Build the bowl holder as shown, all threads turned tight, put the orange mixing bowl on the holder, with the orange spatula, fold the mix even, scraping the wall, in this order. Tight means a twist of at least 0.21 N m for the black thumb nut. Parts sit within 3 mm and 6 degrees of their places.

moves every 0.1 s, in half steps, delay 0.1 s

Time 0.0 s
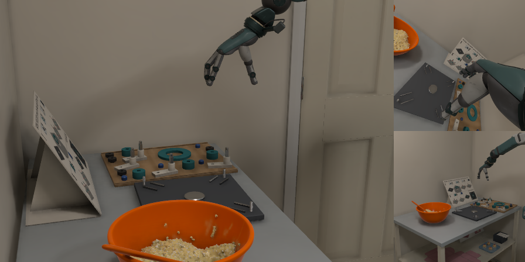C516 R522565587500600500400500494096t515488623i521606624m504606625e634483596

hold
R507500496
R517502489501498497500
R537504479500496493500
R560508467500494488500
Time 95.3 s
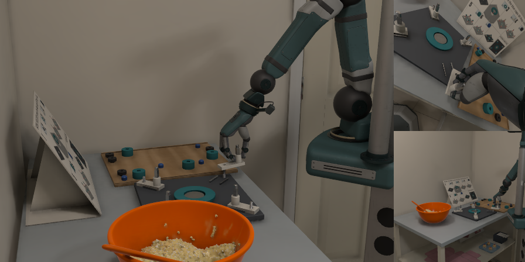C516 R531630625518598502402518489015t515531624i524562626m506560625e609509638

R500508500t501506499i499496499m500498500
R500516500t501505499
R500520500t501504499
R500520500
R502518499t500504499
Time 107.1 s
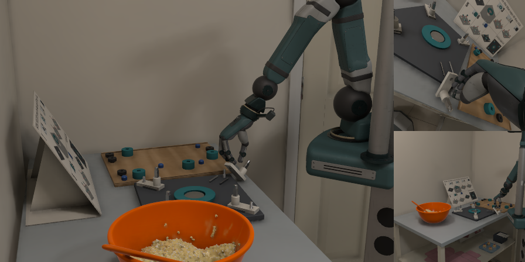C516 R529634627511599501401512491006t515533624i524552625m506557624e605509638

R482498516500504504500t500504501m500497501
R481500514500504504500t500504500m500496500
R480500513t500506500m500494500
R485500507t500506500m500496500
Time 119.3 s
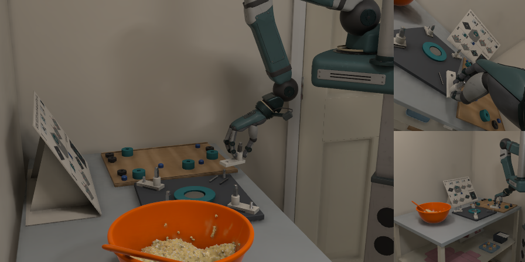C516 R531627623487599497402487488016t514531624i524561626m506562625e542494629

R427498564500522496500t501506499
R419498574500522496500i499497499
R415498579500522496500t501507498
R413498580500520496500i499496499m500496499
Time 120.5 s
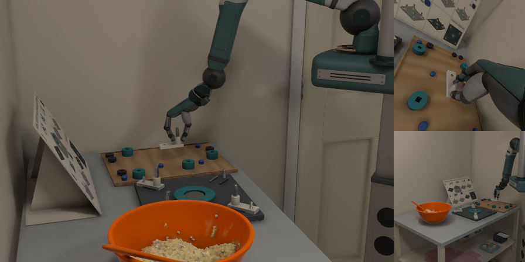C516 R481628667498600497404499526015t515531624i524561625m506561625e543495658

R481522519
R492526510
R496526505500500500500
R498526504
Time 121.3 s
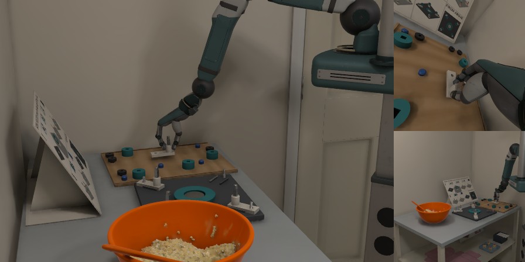C516 R476638671498600497404499528015t515531624i524561625m506561625e540505660

R499512503
hold
hold
hold
R500500500
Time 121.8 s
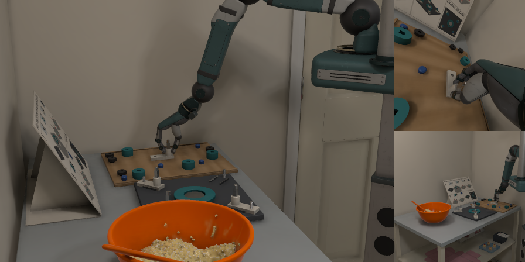C516 R476641672498600498404499528015t515531624i524561625m506561625e539507660

R500500500500500500500
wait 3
Rt499507499m500496498
Rt500503499i500498499m500498499
Rt500501500i500501500m500500501
Rt501498500i500502500m500502500
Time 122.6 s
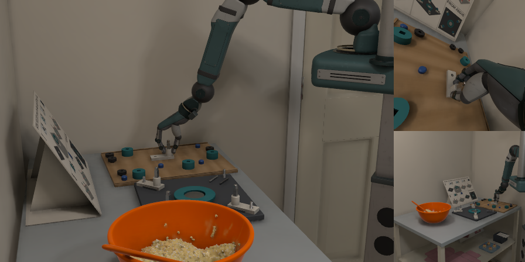C516 R476641672498600498404499528016t514530624i524561625m506561625e539507660

hold
Ri500501500
Rt500497500i500503500m500503500
Rt500495500i500506500m500506500
Rt500497500
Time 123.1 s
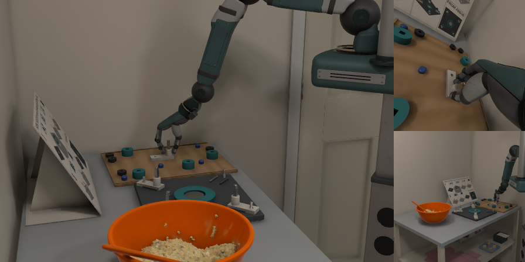C516 R476641672498600498404499528020t515528624i524563625m506563625e539507660

Rt500498500
hold
R497500492500498500500
R493500478502494499500
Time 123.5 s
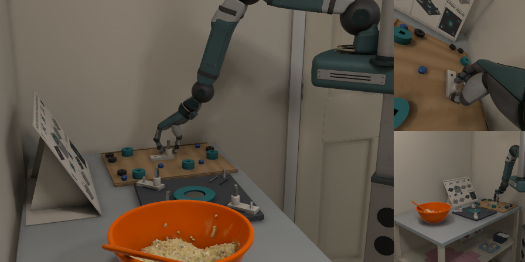C516 R476641672498600498404499528029t515525624i524569625m506569625e539507660

R490500469503490498500t500501500i500499500
R489498464503488498500m500499500
R488498470503490498500t500503500
R487498480502492499500t501507498i500497499m500497499
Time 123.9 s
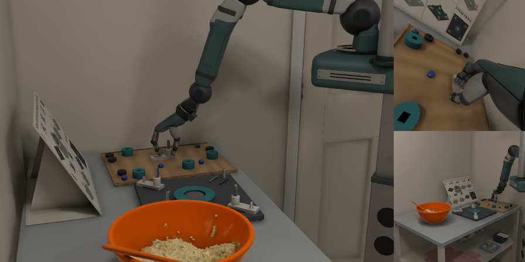C516 R474640666500600499402500521028t515525624i524568625m506568625e538507657

R487500487t500501500i500499500m501500500
R486502490500498500500t500504499i500497499m500498499
R486502492500498500500t500501501i500497501m500497501
R487502494t500503500i500496500
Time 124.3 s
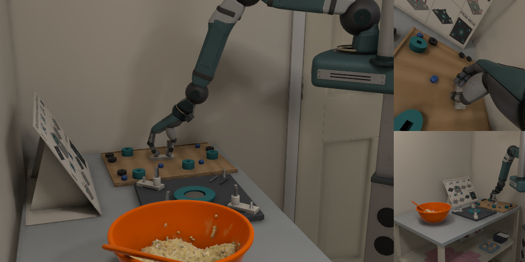C516 R471641663500600500402500518022t515529624i524566625m506567625e538508655

R487502494t500502501i500496501m500496501
R487500494500498500500t500503500i500495500m500495500
R485500495t500503500i500495500m500494500
R487500494t500504500i500494500m500494500
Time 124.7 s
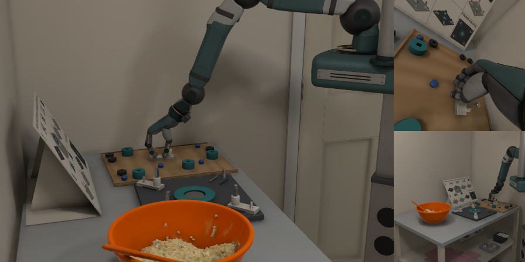C516 R468641662500600500401500517014t515532624i524561626m506561626e537510654

R487504494t500504500i500494500m500494500
R490508495500498500500t500504500i500494500m500494500
R492512498t500504500i500494499m500494499
R495516503t499504500
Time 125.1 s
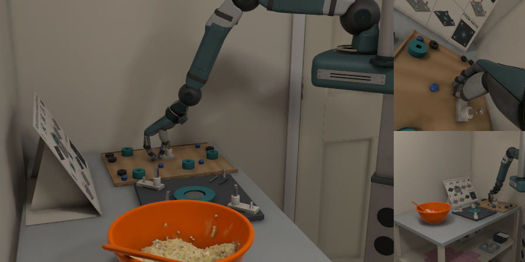C516 R466642661500600500401500516002t516537624i524554626m506554626e537512653

R495514510500502500500t499504500m500497500
R490508522500504500500t500504500i500499500
R488502529500506500500t500502499i499499500m500499500
R490500532500506500500t501507498i499496499m500496498
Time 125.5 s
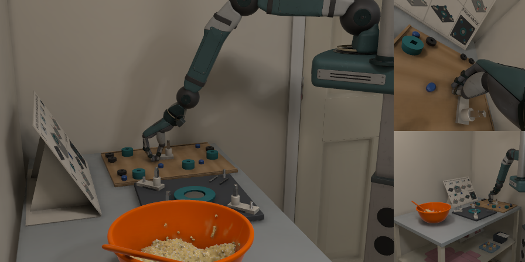C516 R464644664500600500402500518000t515540625i524551625m506551626e537515654

R492500533500506500500t501508497
R495500534501506502500t500505499i499498499m500498499
R500500533501506502500t500503499
R501498535500506500500
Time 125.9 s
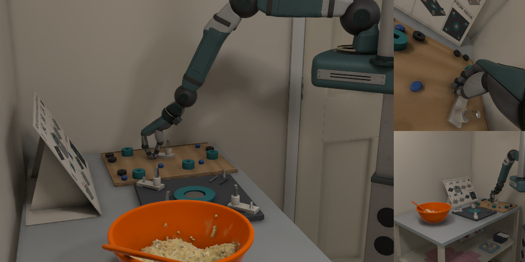C516 R462645671500600500402500522000t515541624i524550625m507550625e537517658

R502498534500506500500i500498500
R504500533500506500500
R506500532
R505500527500504500500
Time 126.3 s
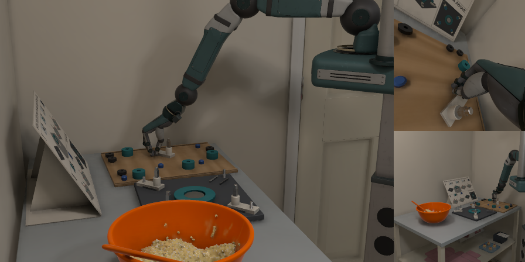C516 R463644677500600500403500526000t515541624i524550626m507550625e538518661

R506500520500504500500
hold
hold
hold
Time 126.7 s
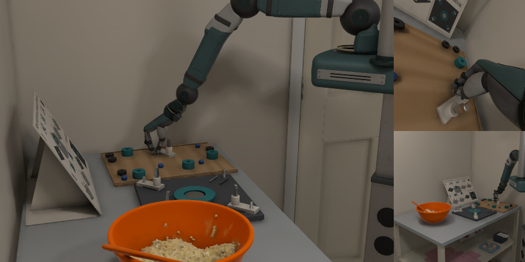C516 R464645681500600500404500528000t515541624i524550626m507550625e538518663

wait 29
R501500509
R503500520500502500500
R505500527500504500500
R506500529500506500500
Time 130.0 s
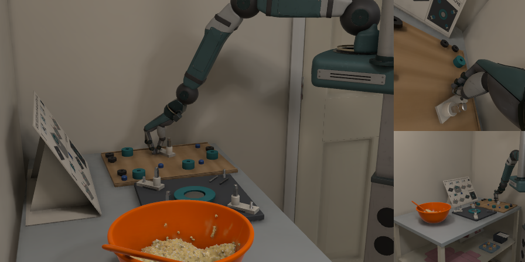C516 R464645682500600500404500529000t515541624i524550626m507550625e539518664

R511500529500506500500
R514500529500506500500
R517498527500506500500
R520498525500506500500
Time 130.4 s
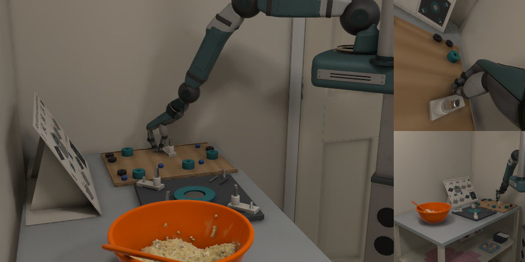C516 R466645688500600500405500532000t515541624i524550626m507550625e540518667

R524500523
R526500519500504500500
R528500515500504500500
R530500514500504500500
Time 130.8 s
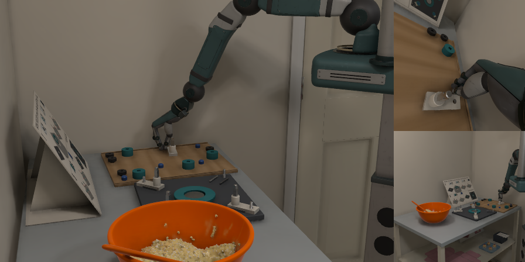C516 R471644693500600500407500536000t515541624i524550626m507550625e541516670

R532500510500504500500
R530500507500504500500
R531500504
R532500501500502500500
